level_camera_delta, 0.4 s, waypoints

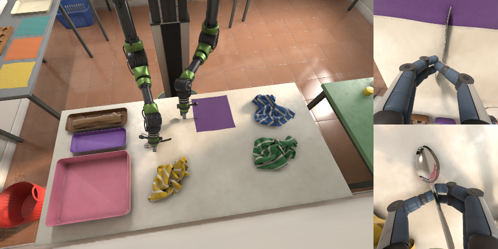R -207 1039 379, -9 99 9, 2 -9 100, 0, tips 0 -5 129, 12 4 131, -12 4 130. L -36 1005 567, -6 100 5, 13 6 -99, 0, tips 0 5 145, 12 -4 146, -12 -4 146. Base. Camera 1057, -1 90 44, 100 1 0

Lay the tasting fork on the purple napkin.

R500500500500500500501t500502499i500498499m500499499 L502501498499499496500t500502500i500498500m500498500 B500500500
